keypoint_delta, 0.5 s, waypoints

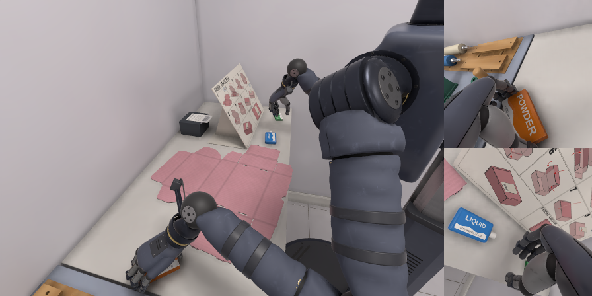R 261 436 913, 38 91 13, -84 29 45, 31, tips 15 24 124, 21 70 125, 4 70 125, -12 71 122, -28 72 109. L -178 528 275, -9 99 12, 90 3 44, 86, tips 15 5 124, 21 -96 125, 4 -97 125, -12 -97 121, -28 -92 108. Base. Camera 543, -2 56 83, 100 4 0

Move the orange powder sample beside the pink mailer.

R500500500t500500500i500500500m500500500r500500500l500500500 L503451516514502497490500502t500507499i500491499m500490500r500491500l501490496 B500500500
